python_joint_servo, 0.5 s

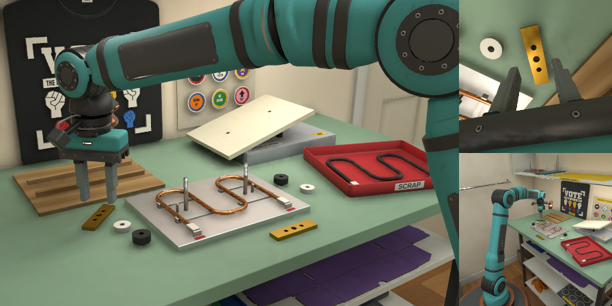R joints -25 17 88 0 75 69, 751 317 49, 0 -1 -100, 70 71 -1, 40. Camera -69 590 432, 78 -53 -34, -56 -83 2
arm.servo_j([-0.432, 0.294, 1.540, -0.006, 1.309, 1.209])
arm.gripper.move(0.040)

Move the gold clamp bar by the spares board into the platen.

arm.servo_j([-0.435, 0.299, 1.548, -0.004, 1.294, 1.217])
